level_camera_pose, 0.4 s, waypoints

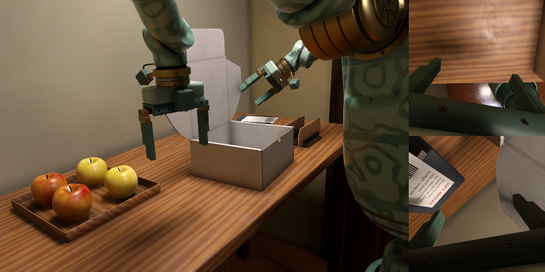R 147 183 1054, -79 60 14, -52 -54 -66, 110. L -63 194 588, 0 100 0, 81 0 58, 110. Base. Camera 352, -2 29 96, 100 6 0
R537546513421560514448446434110 L484549397500600500581500558110 B500500500

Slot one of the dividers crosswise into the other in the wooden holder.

R549557519452585520413451500110
